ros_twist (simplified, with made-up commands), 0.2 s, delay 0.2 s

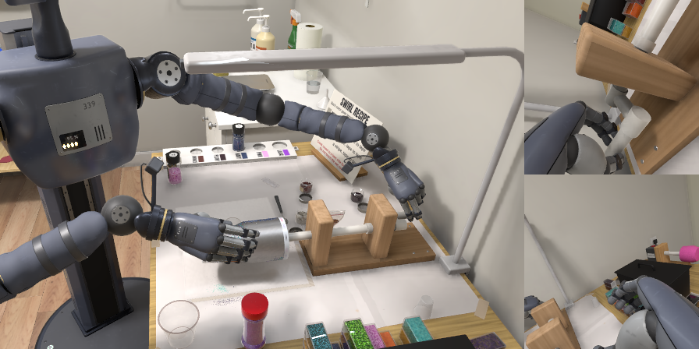R 502 145 239, 2 86 -51, 97 10 21, 61, tips 15 9 125, 21 84 125, 4 85 125, -13 85 122, -28 87 109. L 580 660 83, 29 40 -87, -88 47 -8, 16, tips 15 -32 124, 24 -63 126, 6 -63 125, -10 -42 56, -22 -41 51. Base. Camera 1021 -251 811, -63 54 -56, 64 77 3

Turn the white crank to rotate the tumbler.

right_twist: {linear: {x: 0.000, y: 0.000, z: 0.000}, angular: {x: 0.00, y: 0.00, z: 0.00}}
right_gripper: {position: 0.061}
right_thumb: {thumb_x: 0.000, thumb_y: 0.000, thumb_z: 0.000}
right_index: {index_x: 0.000, index_y: 0.000, index_z: 0.000}
right_middle: {middle_x: 0.000, middle_y: 0.000, middle_z: 0.000}
right_ring: {ring_x: 0.000, ring_y: 0.000, ring_z: 0.000}
right_little: {little_x: 0.000, little_y: 0.000, little_z: 0.000}
left_twist: {linear: {x: 0.013, y: -0.009, z: -0.035}, angular: {x: -0.37, y: -0.72, z: 0.00}}
left_gripper: {position: 0.001}
left_thumb: {thumb_x: 0.000, thumb_y: 0.000, thumb_z: 0.000}
left_index: {index_x: 0.000, index_y: 0.000, index_z: 0.000}
left_middle: {middle_x: 0.000, middle_y: 0.000, middle_z: 0.000}
left_ring: {ring_x: 0.000, ring_y: 0.000, ring_z: 0.000}
left_little: {little_x: 0.000, little_y: 0.000, little_z: 0.000}
cmd_vel: {linear: {x: 0.000, y: 0.000}, angular: {z: 0.00}}
